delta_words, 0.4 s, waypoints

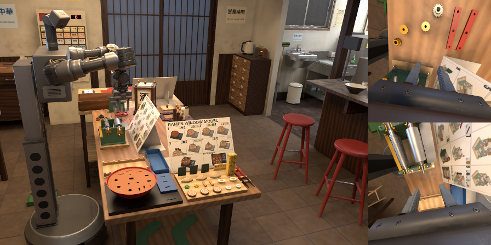R -362 659 1795, -1 100 1, 95 1 31, 49. L -460 792 2099, 0 100 0, 95 0 32, 41. Base. Camera 941, 2 38 93, 100 -4 0

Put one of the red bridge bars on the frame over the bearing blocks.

R right 0 tipaway 0 L right 70 down 87 away 129 tipaway 0 B500500500
